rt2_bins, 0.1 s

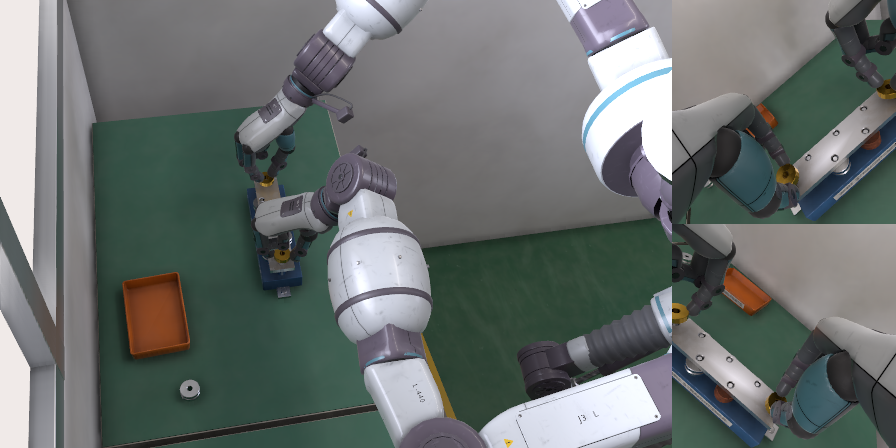R 713 -375 94, 3 1 -100, 97 25 3, 1, tips 22 40 152, 25 69 154, 9 55 85. L 703 -192 91, 4 0 -100, -98 18 -4, 14, tips 21 -32 153, 24 -77 155, 9 -56 79. Camera 805 627 1265, -14 -59 -80, -99 16 6

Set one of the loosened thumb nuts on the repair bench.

0 128 128 128 128 128 128 216 128 127 128 128 130 128 128 128 129 128 128 128 128 128 128 255 129 127 127 128 128 128 128 128 128
